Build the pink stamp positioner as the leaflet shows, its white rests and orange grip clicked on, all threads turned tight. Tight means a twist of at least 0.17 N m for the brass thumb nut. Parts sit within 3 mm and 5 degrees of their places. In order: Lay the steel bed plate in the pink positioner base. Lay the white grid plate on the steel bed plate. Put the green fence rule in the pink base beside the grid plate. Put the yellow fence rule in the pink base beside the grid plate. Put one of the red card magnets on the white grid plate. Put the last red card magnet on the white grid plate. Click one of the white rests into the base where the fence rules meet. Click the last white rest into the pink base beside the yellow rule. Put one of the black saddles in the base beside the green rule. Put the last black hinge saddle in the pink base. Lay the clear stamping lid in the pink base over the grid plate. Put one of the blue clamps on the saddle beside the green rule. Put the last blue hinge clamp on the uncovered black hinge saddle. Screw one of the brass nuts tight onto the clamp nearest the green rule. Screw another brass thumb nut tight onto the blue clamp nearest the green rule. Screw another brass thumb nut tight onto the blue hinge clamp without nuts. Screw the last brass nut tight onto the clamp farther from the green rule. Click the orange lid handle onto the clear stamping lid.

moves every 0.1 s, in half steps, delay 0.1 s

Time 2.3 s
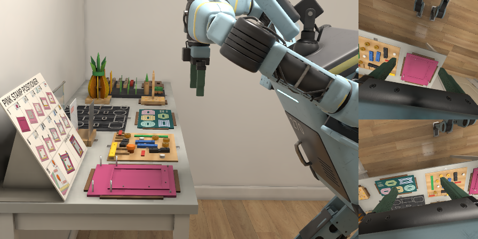C513 R515545690500600500513499401110e590504706 L514557576500600500514500401110e539517504

hold
R500496500 L500496500
R500484500e498500510 L500484500e490508503
R502470499e497492515 L503468501e487508505
R500458500501500502500e497478513 L501456502501500502500e490494507
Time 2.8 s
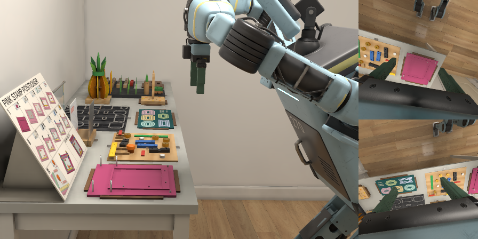C513 R515542690500600499513499401110e589504707 L514555576500600500514500401110e539517504

R502448499e497468508 L500448500e496484509
R503440501e499460503 L502442499e499474512
R501450502498500501500e501460502 L502450499498500501500e503472510
R500462500e502462504 L500460500e504472507
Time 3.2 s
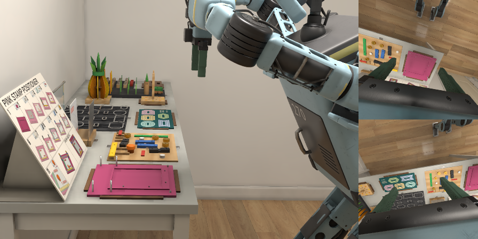C513 R516530690499600500513500401110e589497709 L515543576499600501514501401110e537514506

R500458500e502458504 L501456502e505470506
R502454499e503454501 L501456502e507466505
R502456499e504454500 L502458499501500502500e509466504
R502462499501500502500e504456500 L502462499e511470504
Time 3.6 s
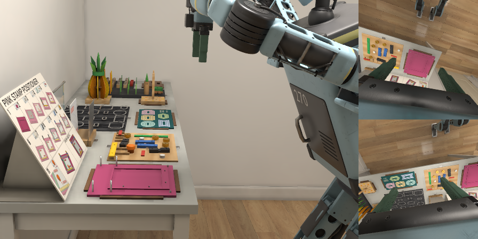C513 R516521690499600499513499401110e589488709 L515533576498600500514500401110e539507508

R501462502e504456500 L500460500e513470507
R501462502e502454499 L498462501e514470511
R498462501e501452497 L500464500e515474512
R497470499501500497500e498452496 L497472499499500498500e518480513
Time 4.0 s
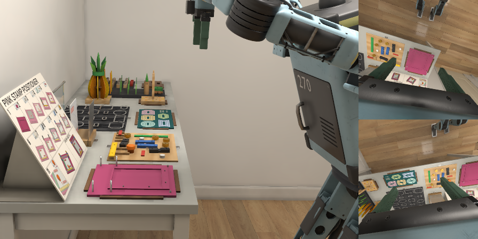C513 R516512690498600499513499401110e590478709 L515524576497600500514501401110e541500509

R495484498e496456496 L496486500501500497500e518488513
R493500499501500497500e494478496 L496502500501500497500e507508510
R496508500 L497508499e498516505
R498506501 L497506499499500498500
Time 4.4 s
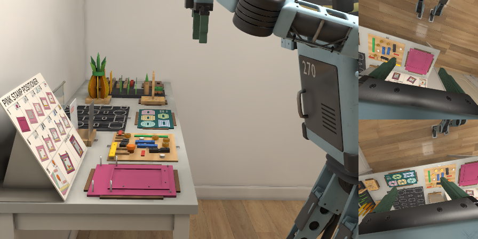C513 R515510690500600500513500401110e589469708 L515523576500600500514501401110e545498512

hold
hold
hold
B504500506
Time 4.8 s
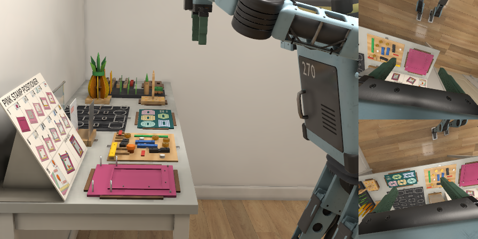C513 R515510690500600500513500401110e589470708 L514522576500600500514500401110e544499512

B511499519
B520498534
B529497548
B535497559
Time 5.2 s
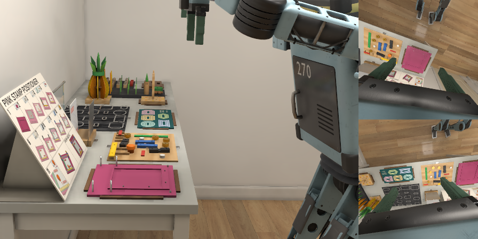C513 R502509682500600500520500402110e578470706 L510522568499600500521500402110e544499508

B539497567
B542497571
B542497570
B539497565
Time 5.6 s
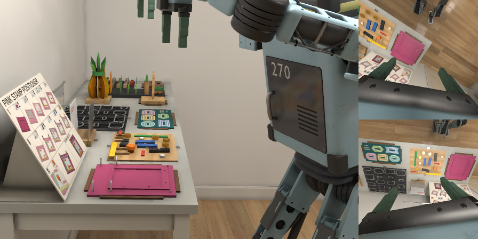C513 R466510654500600500540500408110e537470693 L496522543499600500540500408110e542499492

B534497558
B527497546
B519498533
B510499518
